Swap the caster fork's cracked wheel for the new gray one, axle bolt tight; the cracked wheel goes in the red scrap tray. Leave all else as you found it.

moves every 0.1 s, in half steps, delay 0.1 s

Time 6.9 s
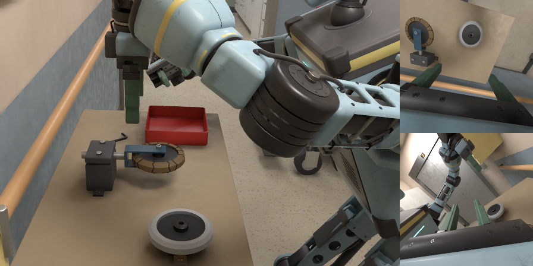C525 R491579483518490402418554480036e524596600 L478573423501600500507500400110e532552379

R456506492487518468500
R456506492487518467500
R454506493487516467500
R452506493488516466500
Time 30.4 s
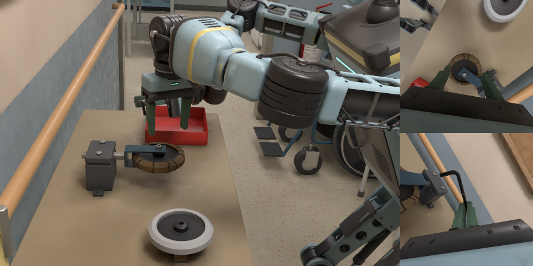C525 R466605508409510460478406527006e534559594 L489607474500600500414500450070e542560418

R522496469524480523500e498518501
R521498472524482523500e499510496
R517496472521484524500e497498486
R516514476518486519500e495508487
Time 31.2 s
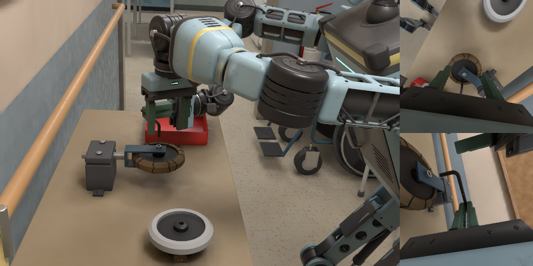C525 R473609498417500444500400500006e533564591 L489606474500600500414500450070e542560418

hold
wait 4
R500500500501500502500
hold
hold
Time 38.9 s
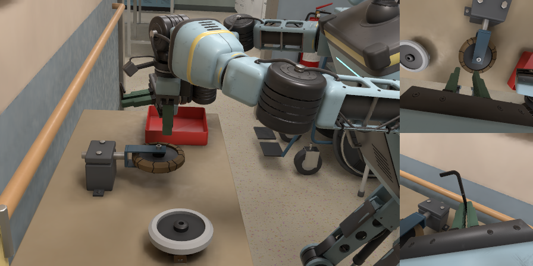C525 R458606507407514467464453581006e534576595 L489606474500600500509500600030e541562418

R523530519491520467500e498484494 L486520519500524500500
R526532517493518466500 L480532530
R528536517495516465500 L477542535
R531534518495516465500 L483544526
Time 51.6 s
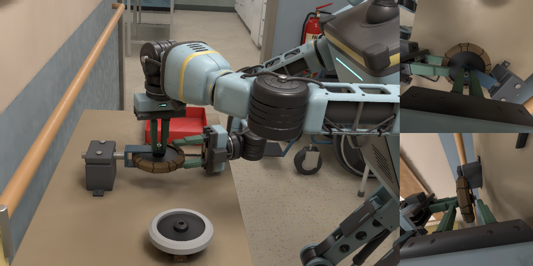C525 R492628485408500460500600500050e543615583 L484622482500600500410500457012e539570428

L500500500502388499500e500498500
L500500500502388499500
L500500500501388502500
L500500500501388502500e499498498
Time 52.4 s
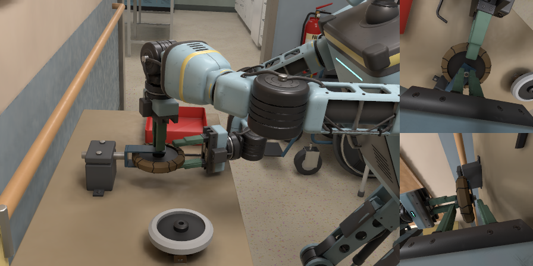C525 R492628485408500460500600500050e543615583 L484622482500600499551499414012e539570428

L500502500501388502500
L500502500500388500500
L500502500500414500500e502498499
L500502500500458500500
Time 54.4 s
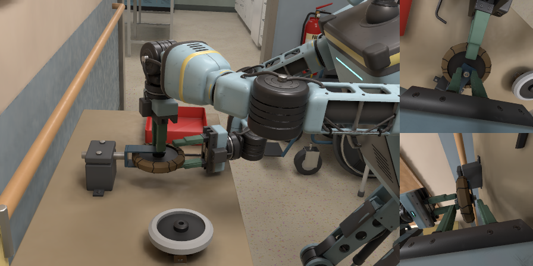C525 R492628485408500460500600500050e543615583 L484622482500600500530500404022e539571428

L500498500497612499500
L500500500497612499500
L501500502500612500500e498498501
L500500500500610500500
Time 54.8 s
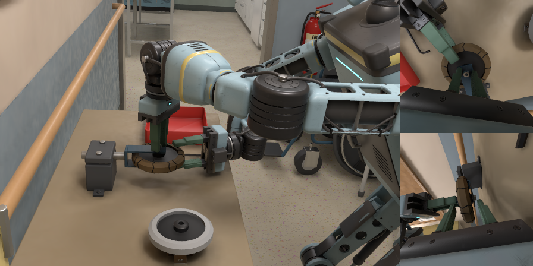C525 R492628485408500460500600500050e543615583 L484622482500600500449500414022e539570428

L500500500499612498500
L500502500499612498500e501498502
L500500500500612500500
L500498500500612500500
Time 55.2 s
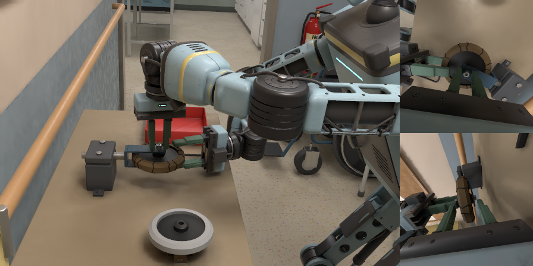C525 R492628485408500460500600500050e543615583 L484622482501600500402501479022e539570428

L500502500498612501500
L500500500498612501500e501496497
L500500500499614498500
L500498500499612498500
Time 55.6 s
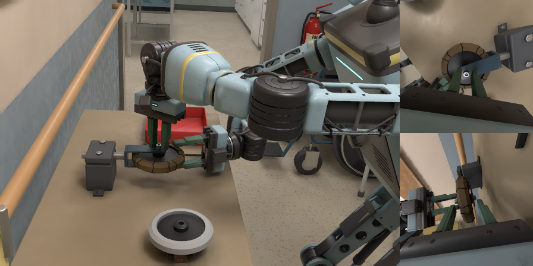C525 R492628485408501460500600500050e544615583 L484622482500600500419500558022e539570428

L500500500500612500500
L500500500500612500500e501496497
L500500500500614500500
L500500500500588500500
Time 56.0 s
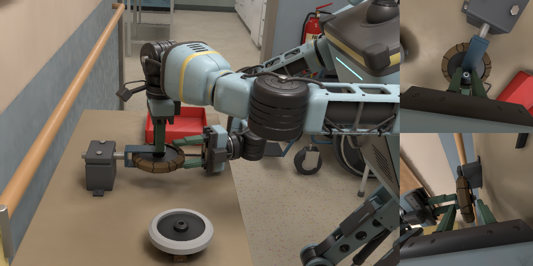C525 R492628485408500460500600500050e543615583 L484622482500600500488500599022e539570428

L500502500500542500500
hold
hold
L500500500500500500478
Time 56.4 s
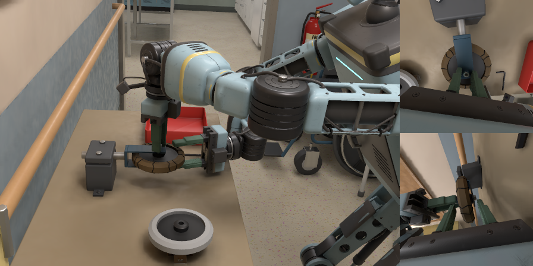C525 R492628485408501460500600500050e543615583 L484622482500600500527500596022e539570428

hold
hold
hold
L500500500500492500500
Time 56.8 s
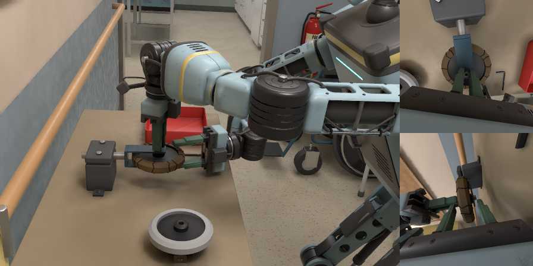C525 R492628485408501460500600500050e543615583 L484622482500600500528500596012e539570428

L500500500500454500500
L500500500500412500500e500496500
L500500500500392500500
L500500500500388500500
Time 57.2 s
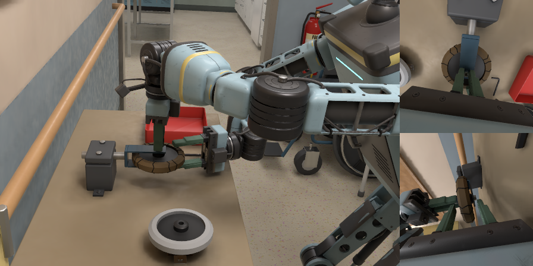C525 R492628485408501460500600500050e543615583 L484622482500600500495500600012e539570428

L500500500501388502500e500498500
L500500500501388502500
L500500500500388500500
L500500500502388499500e500498500
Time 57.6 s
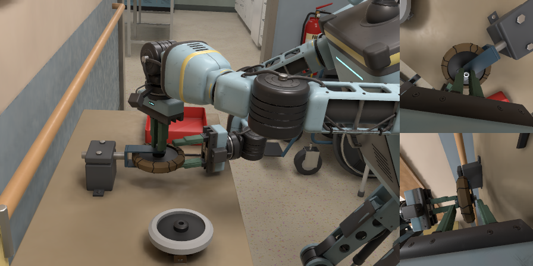C525 R492628485408500460500600500050e544615583 L484622482500600500423500564012e539570428

L500500500503388501500
L500500500501386502500
L500500500500388500500e500500500
L500500500500388500500
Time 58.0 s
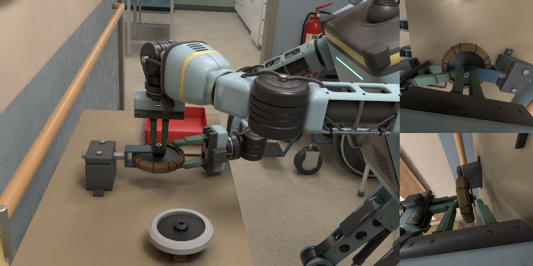C525 R492628485408501460500600500050e544615583 L484622482500600500401500486012e539570428

L500500500500388500500
L500500500501390502500e500498500
L500500500501388502500
L500500500501388502500
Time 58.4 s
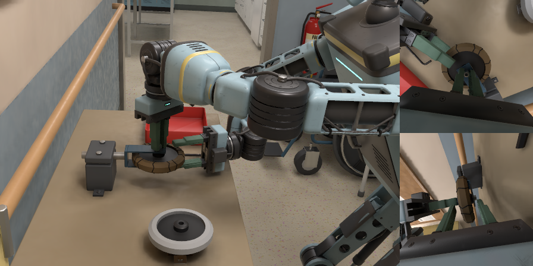C525 R492628485408500460500600500050e543615583 L484622482500600500443500418012e539570428

L500502500502388499500e501498497
L500502500503388501500
L500502500501388502500
L500502500500388500500
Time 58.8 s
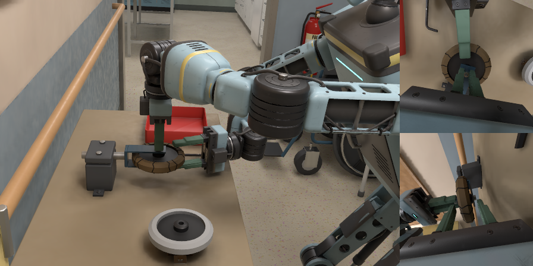C525 R492628485408501460500600500050e543615583 L484622482500600500522500403012e539570428

L500502500502386499500e500498500
L500502500501388502500
L500502500501388502500
L500502500500396500500
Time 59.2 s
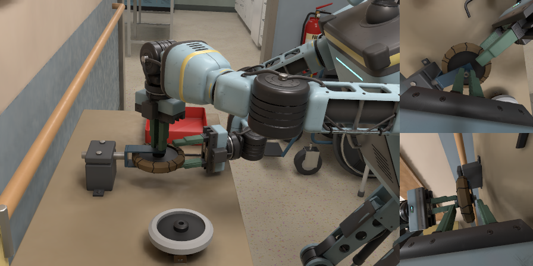C525 R492628485408500460500600500050e543615583 L484622482500600500587500451012e539570428

L500502500502434499500
L500502500500474500500
L500502500500496500500
hold
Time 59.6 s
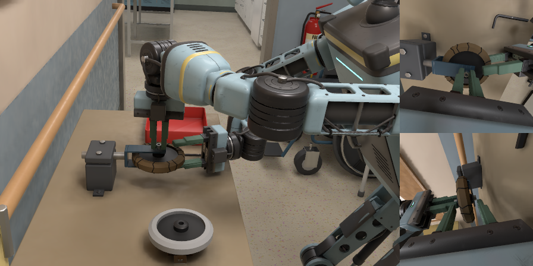C525 R492628485408501460500600500050e543615583 L484622482500600500600500499012e539571428

L500502500500502500510
hold
hold
hold
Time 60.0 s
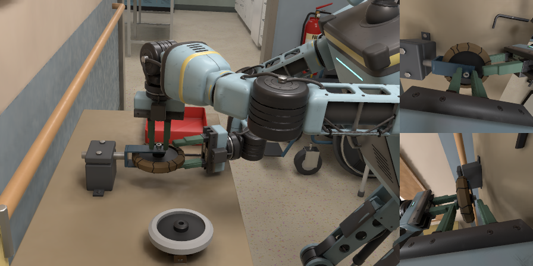C525 R492628485408501460500600500050e543615583 L484622482500600500600500499022e539571428

L500498500500508500500e500492500
L500500500500546500500e501492497
L500500500500586500500
L500500500500606500500
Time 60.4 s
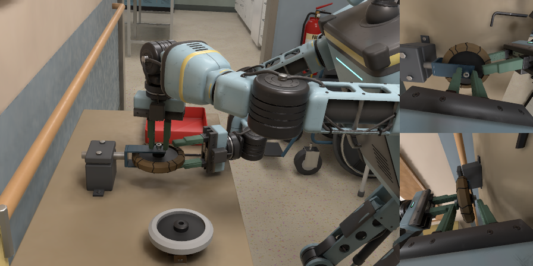C525 R492628485408500460500600500050e543615583 L484622482500600500599500485022e539570428

L500500500499610498500
L500500500499614498500e502496499
L500500500500614500500
L500498500500612500500
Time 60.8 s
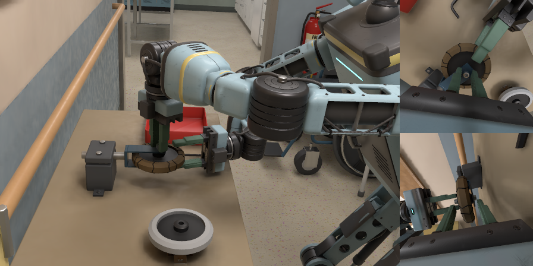C525 R492628485408501460500600500050e543615583 L484622482500600500557500418022e539570428

L500502500497612499500
L500500500497612499500e501496502
L500500500500614500500
L500498500500612500500
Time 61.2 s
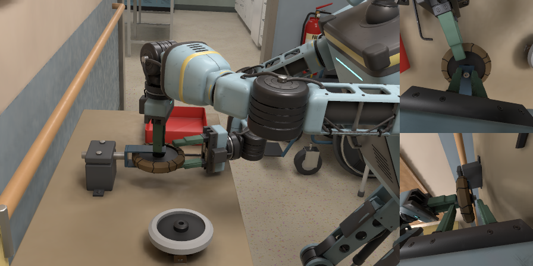C525 R492628485408500460500600500050e543615583 L484622482500600500478500402022e539570428

L500502500499612498500e501498502
L500500500499612498500
L500500500500612500500
L500502500500612500500
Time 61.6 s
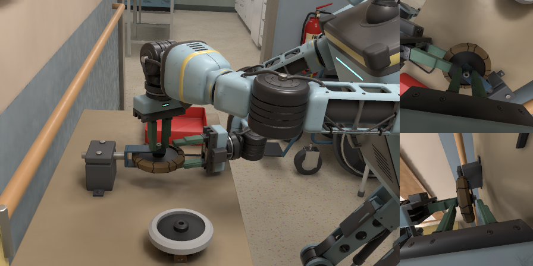C525 R492628485408500460500600500050e543615583 L484622482500600500413500450022e539570428

L500500500498612501500e500496500
L500498500498612501500
L500498500499610498500
L500502500499610498500
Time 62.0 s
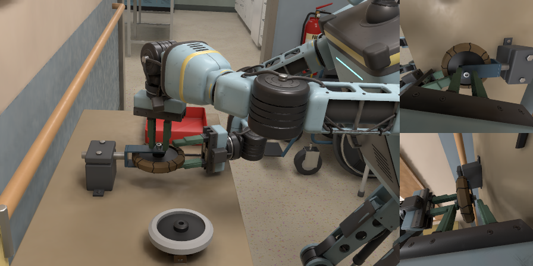C525 R492628485408500460500600500050e543615583 L484622482500600500405500531022e539570428

L500502500500612500500e498496501
L500500500500612500500
L500498500500614500500
L500500500500614500500
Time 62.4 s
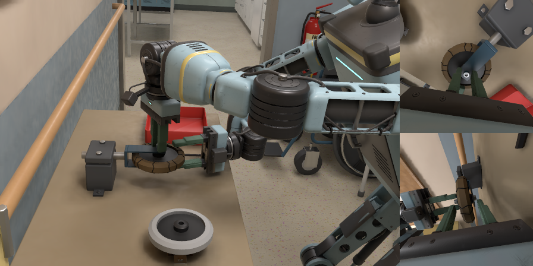C525 R492628485408501460500600500050e543615583 L484622482500600500457500590022e539570428

L500500500498604501500e501496497
L500500500498566501500
L500500500500526500500
hold
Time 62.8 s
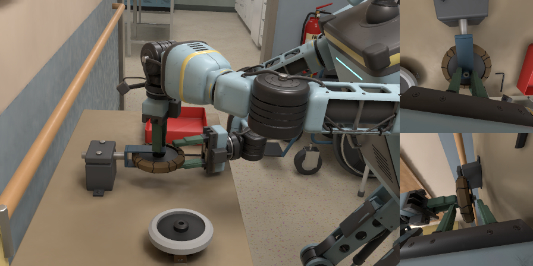C525 R492628485408501460500600500050e543615583 L484622482500600500526500597022e539570428

hold
L500500500500498500478
hold
hold
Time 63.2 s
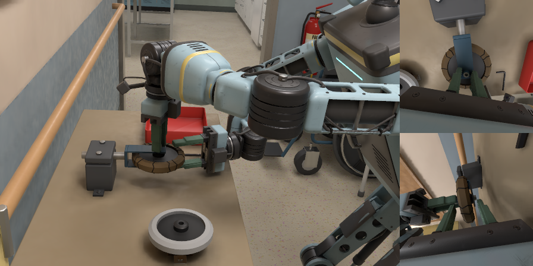C525 R492628485408500460500600500050e543615583 L484622482500600500527500596021e539570428

hold
L500500500500492500500
L500500500500454500500
L500500500500414500500
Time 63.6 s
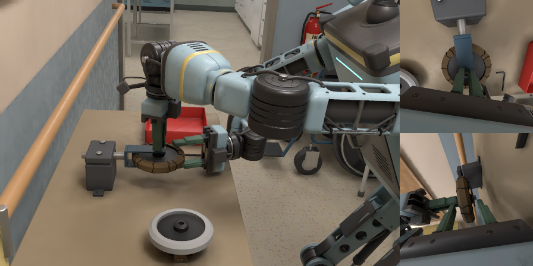C525 R492628485408500460500600500050e543615583 L484622482500600500525500597012e539570428

L500500500500394500500e502496499
L500500500501388502500
L500500500501386502500
L500500500503388501500
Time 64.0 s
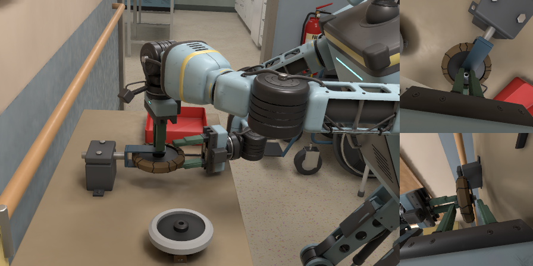C525 R492628485408501460500600500050e543615583 L484622482500600500455500589012e539570428

L500500500502388499500e500496500
L500500500500388500500
L500500500500388500500
L500500500500386500500
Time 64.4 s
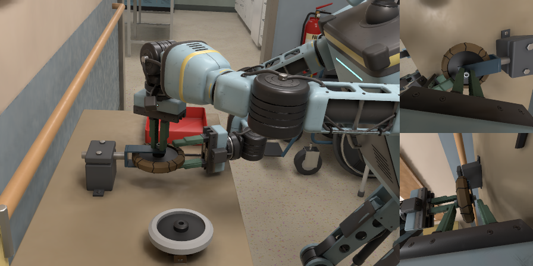C525 R492628485408501460500600500050e543615583 L484622482500600500404500528012e539570428

L500500500501388502500e500498500
L500500500501388502500
L500500500501388502500
L500500500502388499500e500498500
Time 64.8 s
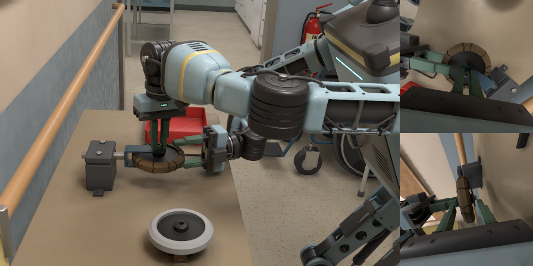C525 R492628485408500460500600500050e543615583 L484622482500600500415500447012e539570428

L500500500503386501500
L500500500501388502500
L500500500500388500500e502498499
L500500500500388500500
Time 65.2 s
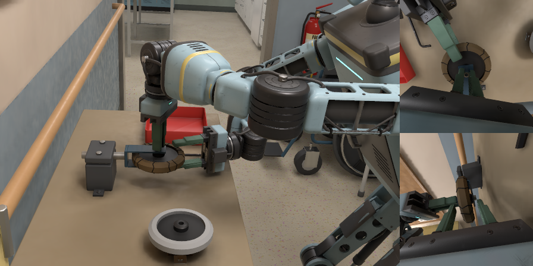C525 R492628485408501460500600500050e543615583 L484622482500600500481500402012e539570428

L500500500500388500500
L500500500503388501500e500500496
L500502500501388502500
L500502500501388502500
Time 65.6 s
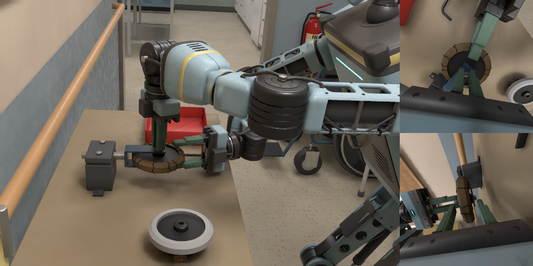C525 R492628485408501460500600500050e543615583 L484622482500600500560500420012e539570428

L500502500501388502500e501500497
L500502500502396499500
L500502500502434499500
hold
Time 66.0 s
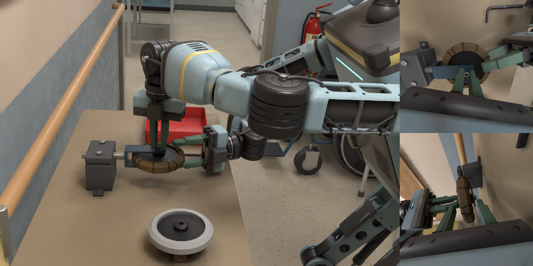C525 R492628485408500460500600500050e543615583 L484622482500600500599500488012e539570428

L500502500500496500500
hold
hold
L500502500500502500510
